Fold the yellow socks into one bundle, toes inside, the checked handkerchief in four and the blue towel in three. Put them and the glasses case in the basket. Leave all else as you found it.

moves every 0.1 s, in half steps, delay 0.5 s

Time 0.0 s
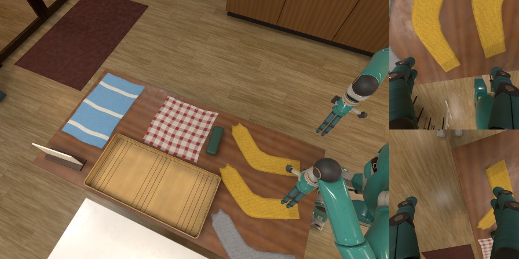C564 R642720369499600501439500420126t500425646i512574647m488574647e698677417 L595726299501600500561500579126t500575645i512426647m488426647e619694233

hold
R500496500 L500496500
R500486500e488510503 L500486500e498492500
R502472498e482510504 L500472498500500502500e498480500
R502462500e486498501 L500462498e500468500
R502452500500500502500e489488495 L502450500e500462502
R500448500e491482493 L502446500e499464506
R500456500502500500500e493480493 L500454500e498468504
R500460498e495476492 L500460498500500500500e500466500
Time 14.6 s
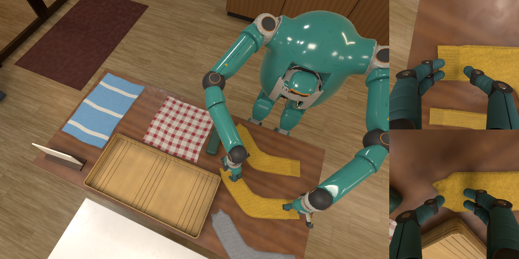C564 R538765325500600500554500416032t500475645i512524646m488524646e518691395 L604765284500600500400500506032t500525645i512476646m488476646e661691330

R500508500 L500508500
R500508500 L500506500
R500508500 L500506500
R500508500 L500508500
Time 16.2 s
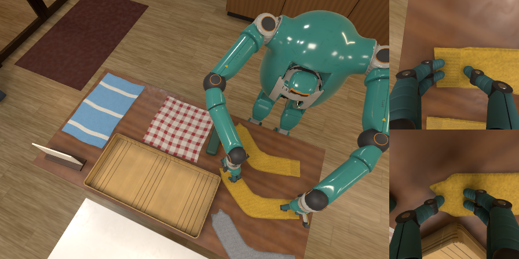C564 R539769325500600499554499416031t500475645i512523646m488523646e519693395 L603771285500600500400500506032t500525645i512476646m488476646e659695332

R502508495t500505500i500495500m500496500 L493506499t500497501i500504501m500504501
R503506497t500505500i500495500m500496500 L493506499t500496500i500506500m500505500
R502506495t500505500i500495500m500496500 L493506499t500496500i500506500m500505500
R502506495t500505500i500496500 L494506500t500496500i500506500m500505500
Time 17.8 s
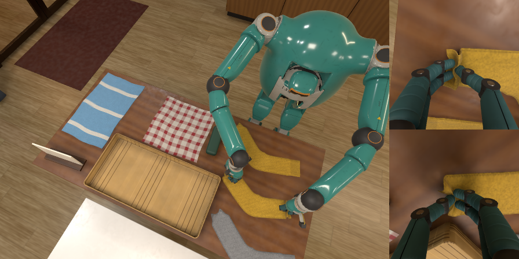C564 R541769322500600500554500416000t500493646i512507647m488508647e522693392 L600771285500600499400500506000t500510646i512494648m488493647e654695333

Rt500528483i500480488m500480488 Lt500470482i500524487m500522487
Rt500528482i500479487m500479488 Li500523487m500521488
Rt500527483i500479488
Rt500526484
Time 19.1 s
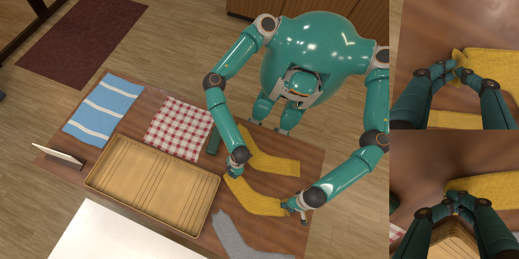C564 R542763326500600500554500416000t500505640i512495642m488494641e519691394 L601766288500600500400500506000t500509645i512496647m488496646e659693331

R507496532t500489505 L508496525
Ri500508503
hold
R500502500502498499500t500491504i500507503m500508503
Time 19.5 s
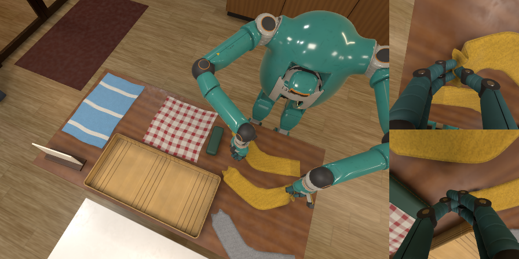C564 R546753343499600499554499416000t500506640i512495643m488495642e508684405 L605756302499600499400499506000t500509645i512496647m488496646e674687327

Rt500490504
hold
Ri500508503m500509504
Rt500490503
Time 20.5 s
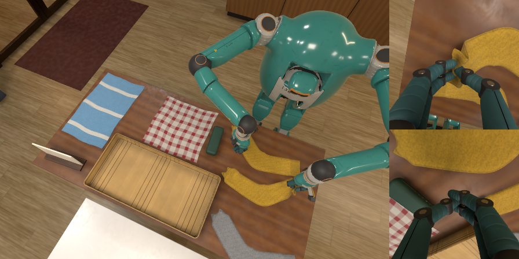C564 R547752349500600500554500416000t500503641i512498644m488496643e505683409 L606755306500600500400500506000t500509645i512496647m488496646e678686327

Ri500509504
R500504494500498500500t500491503i500510504m500511505
R495506483500494500500t500487504i500514505m500515506
R491510469500488500500t500480504i500521506m500522506
R489514459500484500500t500478504i500523506m500524506
R487516453500482500500t500478504i500523506
R486516452500482500500t500479504i500519503m500523505
R486516452500482500500t500489501i500510500m500511501
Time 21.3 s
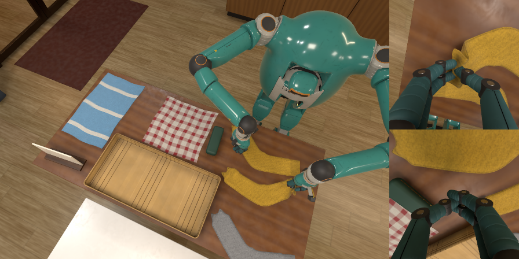C564 R547753349500600500555500416000t500501640i512497643m488495642e505683409 L606755306500600500400500506000t500509645i512496647m488496646e678686327

R486516452500482500500m500507500
R486514452498482501500t500494501i500507499m500507499
R487514453498482501500i500504499
R489514459498484501500t500496501i500505499m500505499
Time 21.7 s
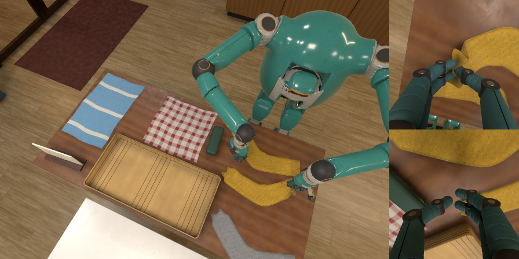C564 R545755341500600500563500423012t500485643i512514648m488513647e509685404 L606755306500600500400500506000t500509645i512496647m488496646e678686327

R490512467500488500500t500498501i500502500
R495506478m500501500
R498502490498498501500t500500501
hold
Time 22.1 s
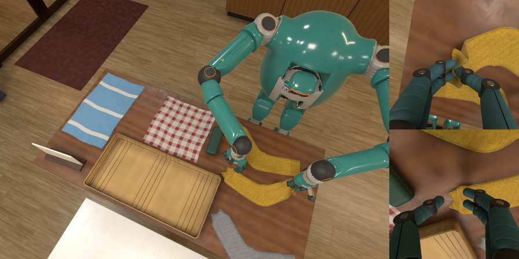C564 R542758330500600501573500432033t500474644i512524648m488524648e515688398 L606755306500600500400500506000t500509645i512496647m488496646e678686327

Rt500501500m500499500
Rt500501500
R504516498499500498500t500501500i500499499
R511542491495500493500
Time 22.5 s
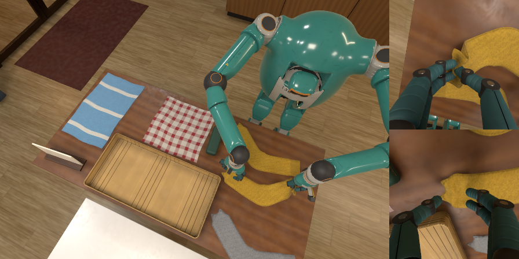C564 R540761323500600501579500439041t500470645i512528647m488528647e520690393 L606755306500600500400500506000t500509645i512496647m488496646e678686327

R514550487494502492500t500501500
R508532492
R503512497497500499500
R501506502
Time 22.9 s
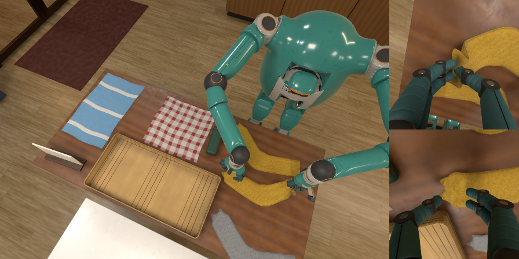C564 R540761323500600500579500439040t500471645i512528647m488528647e520690393 L606755306500600500400500506000t500509645i512496647m488496646e678686327

R501510502
hold
hold
Rt500499501
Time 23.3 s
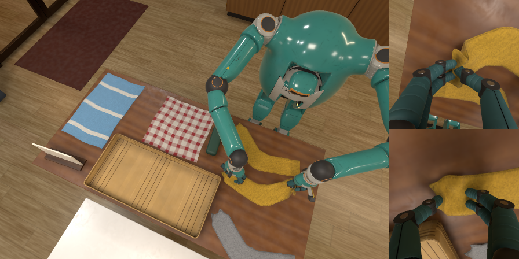C564 R542768321504600498579495438038t500472645i512527646m488528647e522695393 L606755306500600500400500506000t500509645i512496647m488496646e678686327

R502508499t500503501i500496500m500494500
R504506498
R506506498t500504500i500496500
R507508497t500505500i500496500m500494499
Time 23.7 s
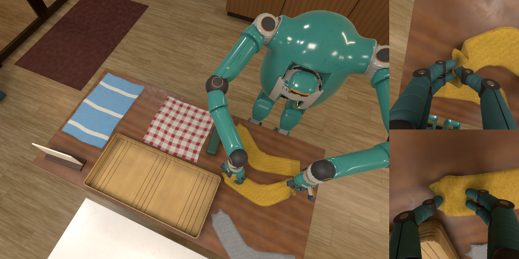C564 R542769321504600497579495439038t500472645i512527646m488528647e522695393 L606755307500600500400500506000t500509645i512496647m488496646e678686327

R507506497i500496500m500494499
R507506497t500504500i500496500
R507506495t500504500i500496500m500495500
R507506495i500496500m500496500
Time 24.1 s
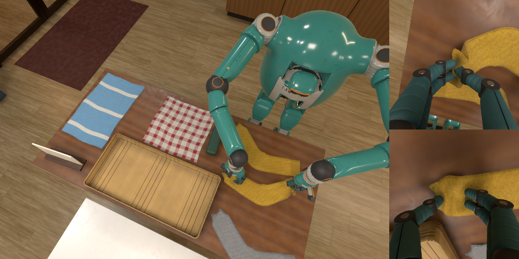C564 R542769321503600497579496438034t500473645i512525646m488524647e522695393 L606755307500600500400500506000t500509645i512496647m488496646e678686327

R507506497t500503500i500496500m500496500
R507506497t500503500i500496500m500496500
R507506497t500503501i500496500m500496500
R507506497i500496500m500496500
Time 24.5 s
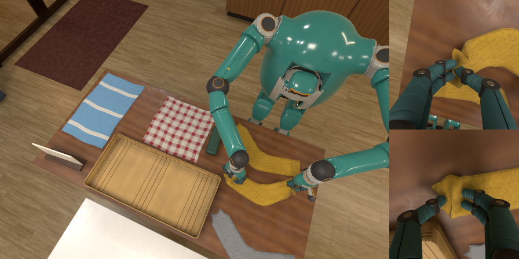C564 R543769320503600497579495438024t500478645i512520646m488518646e523695392 L606755307500600500400500506000t500509645i512496647m488496646e678686327

R506506498t500503501i500496500m500496500
R506508498t500504500i500496500m500496500
R506508498i500496500m500496500
Rt500504500i500496500m500496500
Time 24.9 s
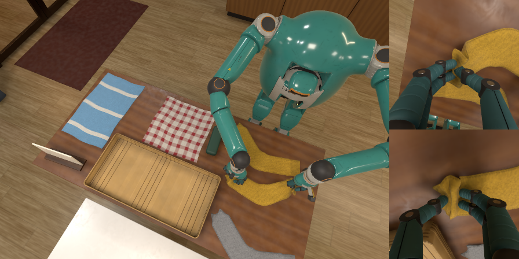C564 R544769319504600497579495439016t500481645i512516646m488514646e524695391 L606755306500600500400500506000t500509645i512496647m488496646e678686327

Rt500503501i500496501m500496501
Rt500503501i500496500m500496500
Rt500504501i500495500m500495500
Rt500501500i500494500m500494500
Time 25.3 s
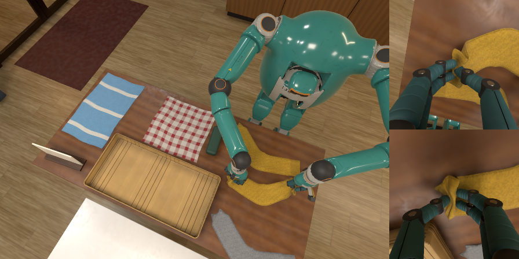C564 R545769318504600497579495438008t500485645i512511646m488510646e525695391 L606755306500600500400500506000t500509645i512496647m488496646e678686327

Ri500494500
Rt500502499i500498499m500497499
R500498511t500515494i500490495m500489495
R501476523t500525487i500483490m500482489
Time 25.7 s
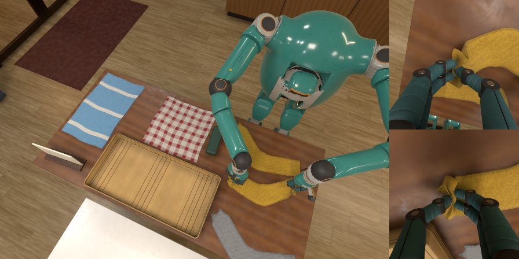C564 R545769318504600497579495439002t500488646i512508647m488506647e525695391 L606755307500600500400500506000t500509645i512496647m488496646e678686327

R506452541t500530482i500478487m500477486
R509436563
R513444583t500528483 L501502502
R514458594
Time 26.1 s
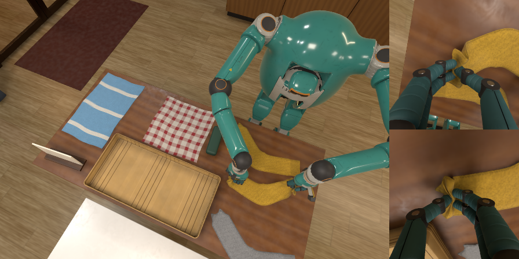C564 R546768318504600496579495439000t500487646i512504648m488504648e525695391 L606755307500600500400500506000t500509645i512496647m488496646e678686327

R514472590e455476552
R511482571e467480540
R509490546
L500502500
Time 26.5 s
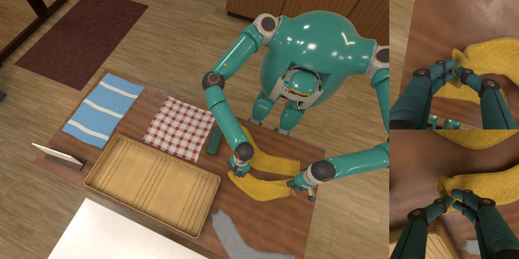C564 R547760326504600496579495439000t500490645i512504646m488503647e516691397 L606755306500600500400500506000t500509645i512496647m488496646e678686327

R502498504
hold
R500500500502500499500
R500502500
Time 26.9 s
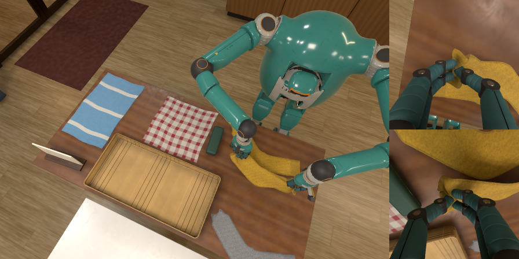C564 R550752344504600496579494439000t500490645i512504646m488503647e506685408 L606755307500600500400500506000t500509645i512496647m488496646e678686327

hold
R501504508501504502500 L503504507
R506506524501512502500 L506506519500504500500
R511510541503520501500 L510510533499508498500
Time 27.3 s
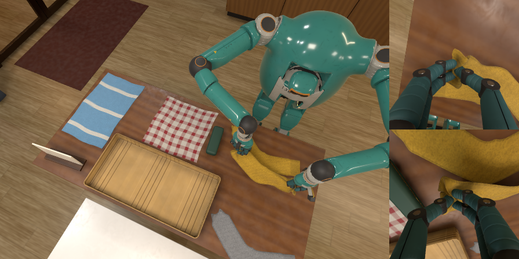C564 R550752347504600496579495439000t500490645i512504646m488503647e505685409 L606755306500600500400500506000t500509645i512496647m488496646e678686327

R516514554503526501500 L510514545499510498500
R517516560503530503500 L513516551500510500500
R517516562505532502500 L515516550500510500500
R519516559505534502500 L514516548500512500500
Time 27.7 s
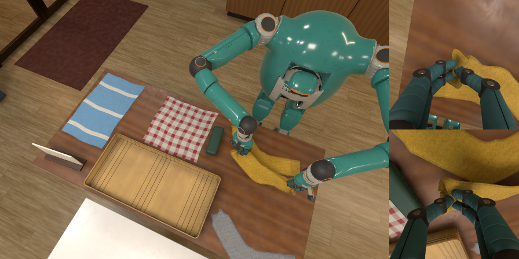C564 R550752347504600497578495438000t500490645i512504646m488503647e505685409 L606755307500600500400500506000t500509645i512496647m488496646e678686327

R518518558505534502500 L512518545500512500500
R515520550503526501500 L511520541500510500500
R513522547503516501500 L510524539
R511526541 L508528536502502499500
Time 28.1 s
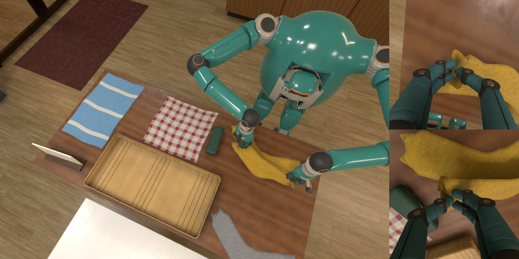C564 R553755358502600498565497424000t500490645i512504646m488503647e502686414 L609758316500600500401500513000t500509645i512496647m488496646e682687327

R511532537 L508532529
R510532528 L506532526
R507524521 L506526519
R504514514 L503516512
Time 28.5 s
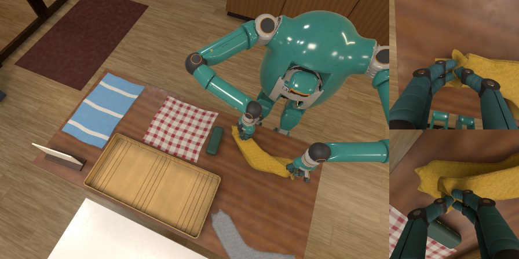C564 R557759370501600500546500411000t500491645i512504646m488503647e501689418 L611761326500600499402500521000t500509645i512496647m488496646e686689328

R500508506500502500500e498498501
hold
hold
hold
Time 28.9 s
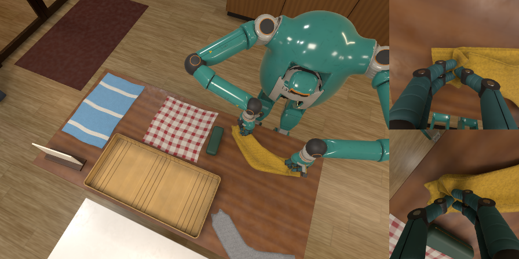C564 R559765377500600501544501410000t500491645i512504646m488503647e500693420 L613768333500600500402500522000t500509645i512496647m488496646e687693328

hold
R499500503497500499500t500527484 L504500498t500472483i500522488
R496498506t500521489i500485492m500485491 L506500500499500503500t500478488i500516491m500514492
R495498509497500499500t500506496i500500497m500500497 L506500500500500504500t500493496i500502497m500501498
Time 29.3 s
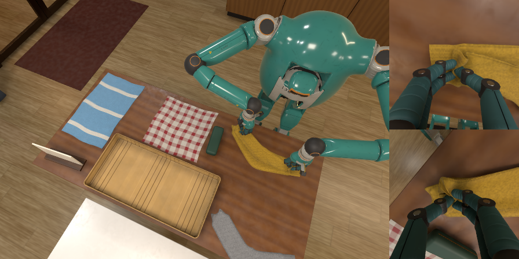C564 R560767379500600501543500410000t500491645i512504646m488503647e500693421 L614770334500600500402500522000t500509645i512496647m488496646e687694328

R497498508497500497500t500499500i500506500m500506500 L506500500502500504500t500501500i500495500m500495500
R496498506495500498500t500491500i500513500m500514500 L508498499502500504500t500508500i500488500m500488500
R496498506t500494501i500508500m500509500 L506498500500500504500t500506501i500492501m500492501
R496498506497500499500t500488501i500514500m500514500 L506500500500500504500t500512500i500487500m500488501
R496500506497500497500t500496500i500505500m500505500 L506500500502500504500t500505500i500495500m500496501
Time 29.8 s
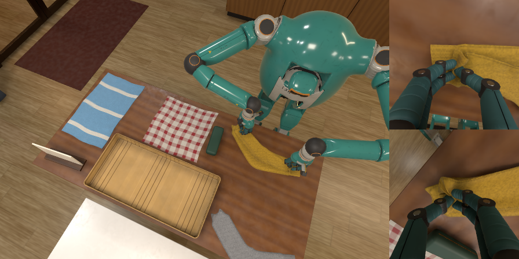C564 R559767380501600499543499410000t500490645i512504646m488503647e499693422 L614769334499600500402499522000t500509645i512496647m488496646e688694328

R496500506497500497500t500492500i500508500m500508500 L506498500502500504500t500506500i500494500m500494500
R497498508495500498500t500496500i500503500m500503500 L506498500502500504500i500497500
R497498508t500493500i500506500m500506500 L506500500502500504500t500505500i500495500m500494500
R496498506497500499500t500496500i500504500m500504500 L506500500500500504500t500503500m500496500
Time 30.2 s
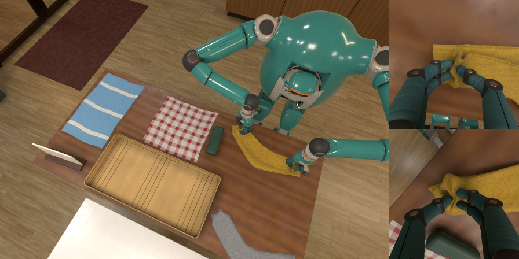C564 R559767381502600497543496410011t500485645i512514646m488513646e498692425 L615769334496600500402496521009t500514645i512488647m488488646e691694329

R496498506497500497500t500493500i500506500m500507500 L506498500500500504500t500505500i500495500m500495500
R496500506497500497500t500496500i500504500m500504500 L506498500502500504500
R497500508497500497500t500493500i500507500m500507500 L506498500502500504500t500505500i500495500m500495500
R496498506497500499500i500505500 L506500500502500504500m500496500
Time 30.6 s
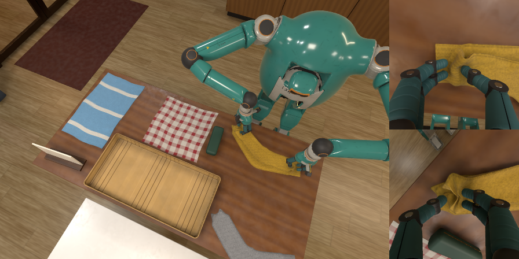C564 R558766383504600494543493410027t500478645i512522646m488521646e496692428 L617769334493600501403493521023t500521646i512481647m488481647e694694329

R497498503 L504500500
Rt500499500
hold
hold
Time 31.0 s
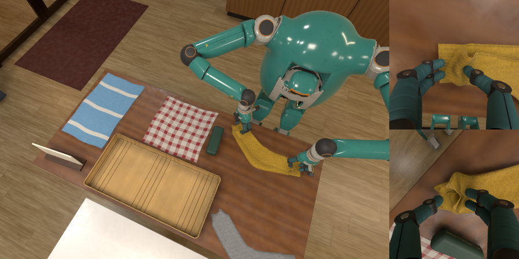C564 R557766384505599491543490410039t500471646i512527646m488527647e495691432 L618769334490600502403490521032t500526646i512476647m488476647e697693330

hold
hold
L500498500
hold
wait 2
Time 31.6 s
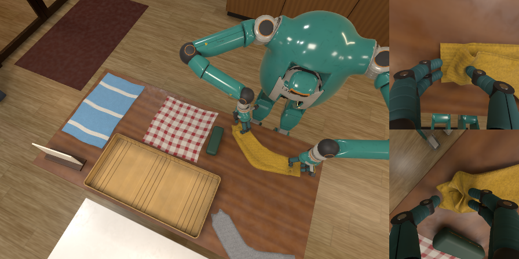C564 R557766385506599490543489410048t500467646i512532646m488532647e495690433 L619769334489599502403489521040t500529646i512472647m488472647e699693330

R500502496500494500500 L498504501t500502500i500498500m500498500
R502508488503480503500 L495510504498500496500
R503512488505478502500 L496512506500500494500i500498500
R503510492 L497510503
R501508497501498502500 L500508500499500498500
R500506500 L500508500
